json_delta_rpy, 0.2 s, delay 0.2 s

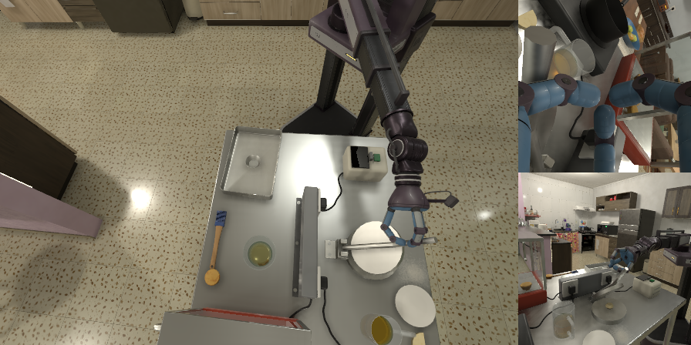R 640 732 246, 66 68 -31, 73 -50 47, 10, tips 0 -13 133, 11 6 133, -11 7 132. Camera 969 620 922, -23 -39 -89, -78 63 -7

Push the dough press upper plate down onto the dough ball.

{"arm": {"position": {"x": -13.8, "y": 13.2, "z": -28.5}, "rotation": {"roll": -5.7, "pitch": 5.8, "yaw": -1.8}}}
